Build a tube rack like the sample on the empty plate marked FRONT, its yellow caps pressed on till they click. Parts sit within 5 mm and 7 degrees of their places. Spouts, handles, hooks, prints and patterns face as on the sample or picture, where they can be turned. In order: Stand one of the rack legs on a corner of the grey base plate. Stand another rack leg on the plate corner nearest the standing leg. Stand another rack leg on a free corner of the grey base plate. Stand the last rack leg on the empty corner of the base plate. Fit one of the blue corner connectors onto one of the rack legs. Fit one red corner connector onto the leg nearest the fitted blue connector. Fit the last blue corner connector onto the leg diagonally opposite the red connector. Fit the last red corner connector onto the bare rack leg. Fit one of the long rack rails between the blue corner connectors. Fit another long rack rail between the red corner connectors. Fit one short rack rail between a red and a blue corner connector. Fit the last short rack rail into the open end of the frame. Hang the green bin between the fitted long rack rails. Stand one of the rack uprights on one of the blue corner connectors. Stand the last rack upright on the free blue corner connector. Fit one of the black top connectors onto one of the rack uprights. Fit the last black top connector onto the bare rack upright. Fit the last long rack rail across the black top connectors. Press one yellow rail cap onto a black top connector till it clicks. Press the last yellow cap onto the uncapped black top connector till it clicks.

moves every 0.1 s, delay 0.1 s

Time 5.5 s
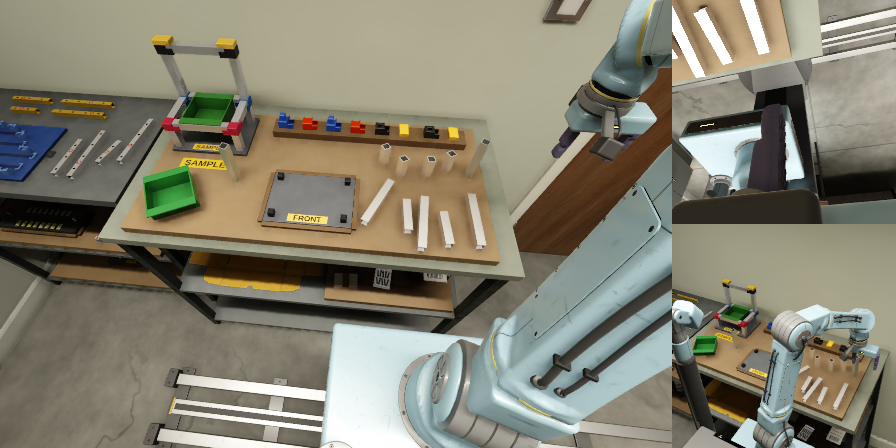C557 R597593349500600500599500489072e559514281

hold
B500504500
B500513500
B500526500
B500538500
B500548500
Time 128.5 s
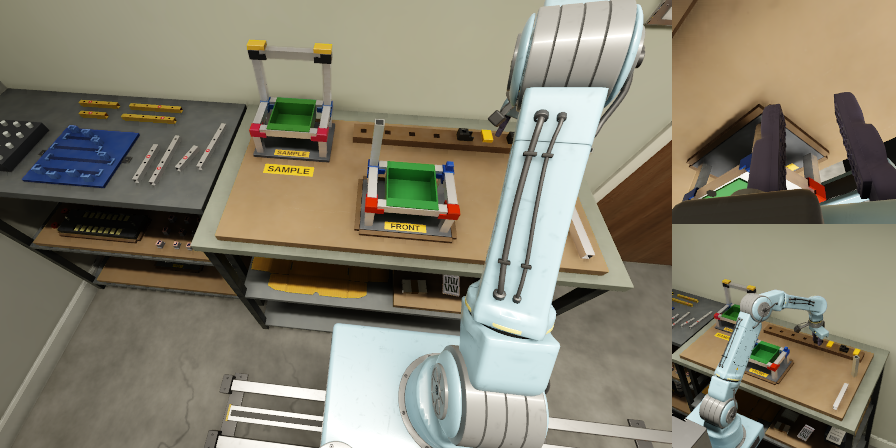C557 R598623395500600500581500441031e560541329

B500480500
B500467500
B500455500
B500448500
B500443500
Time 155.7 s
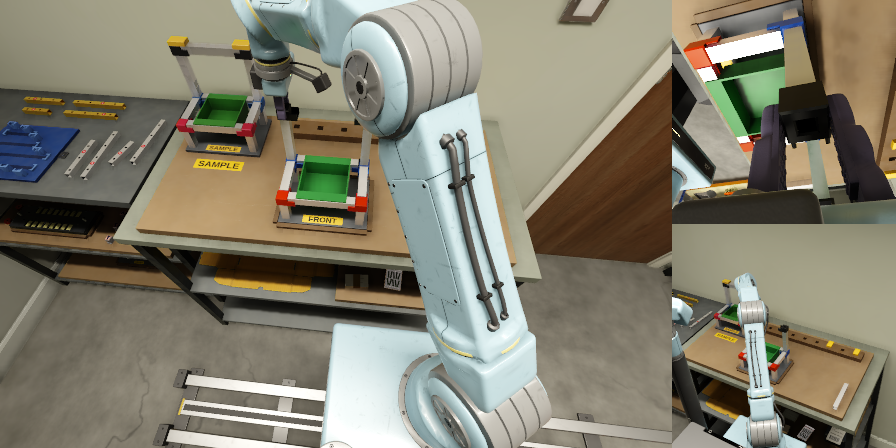C557 R471601384499600501510499599026e515536316

hold
R499505500
R499501500498500500510
R500500500499500500509
hold
hold
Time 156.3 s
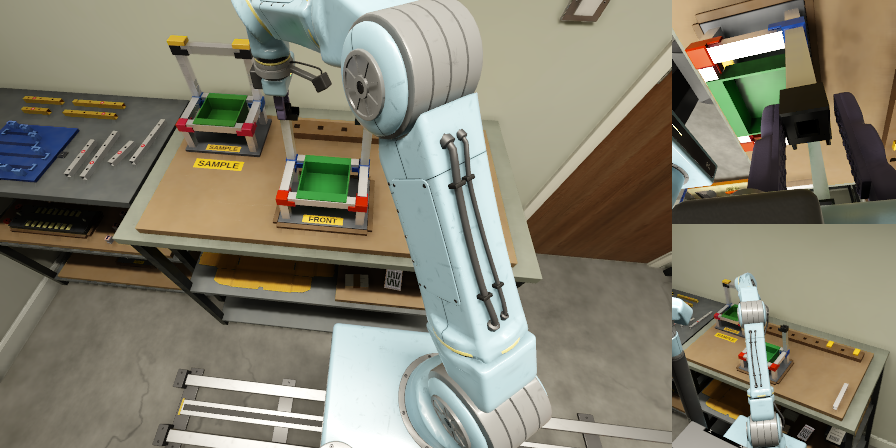C557 R471601384499600500510500599035e516536315

R500498500
R499495499
R499491498
R500488498
R502487499500501500500
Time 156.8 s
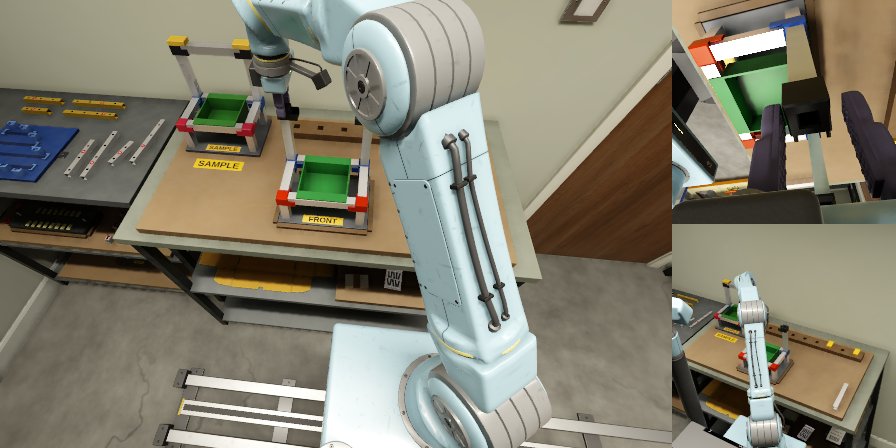C557 R471599383499600500510500599035e516535315

R510483497500504500500
R521479495500508500500
R534484491500513500500
R544493489499516500500
R549498487499518500500
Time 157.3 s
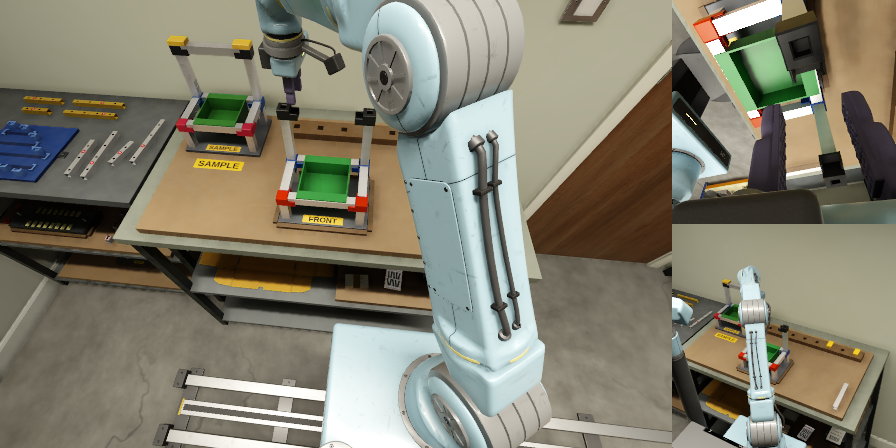C557 R480590381499600501522499598035e521530310

R550501487500519500500
R548503488500518500500
R549504488500518500500
R550506488500519499500
R549508487499519499500
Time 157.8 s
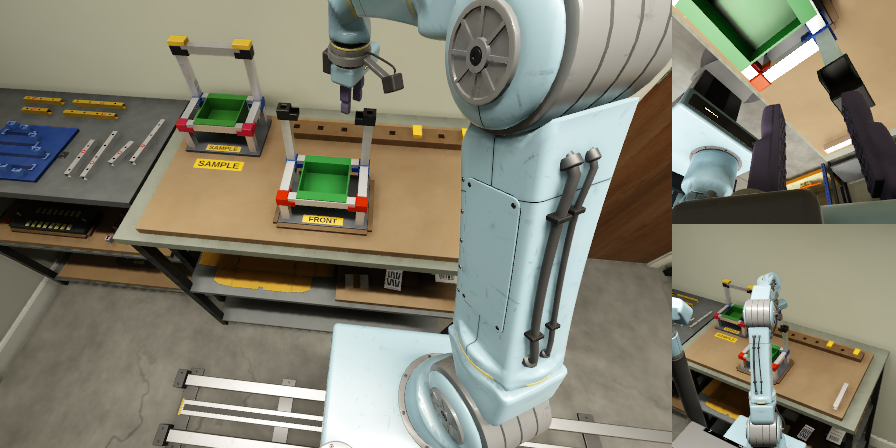C557 R507591375499600500554500584035e533520298

R548511488499518500500
R549514488500518500500
R548517487500518500500
R547519488500518500497
R547523489500518500497
